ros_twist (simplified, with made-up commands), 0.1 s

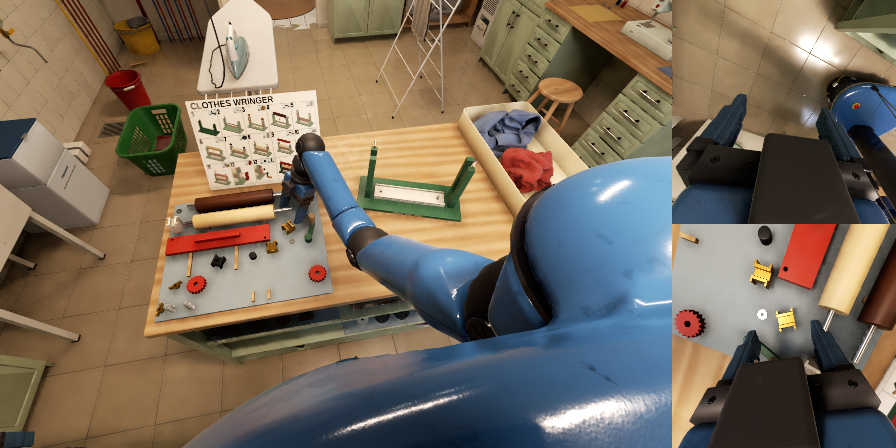R 611 -113 914, -11 41 -91, 96 26 0, 68. L 322 670 842, 0 0 -100, 0 -100 0, 94. Base. Head -25 57. Camera 95 -28 1619, 50 -23 -84, -42 -91 0

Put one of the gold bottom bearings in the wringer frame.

right_twist: {linear: {x: 0.000, y: 0.000, z: 0.000}, angular: {x: 0.00, y: 0.00, z: 0.00}}
right_gripper: {position: 0.068}
left_twist: {linear: {x: 0.000, y: 0.000, z: 0.000}, angular: {x: 0.00, y: 0.00, z: 0.00}}
left_gripper: {position: 0.094}
cmd_vel: {linear: {x: 0.000, y: 0.000}, angular: {z: 0.00}}
head: {pan: 0.00, tilt: 0.00}
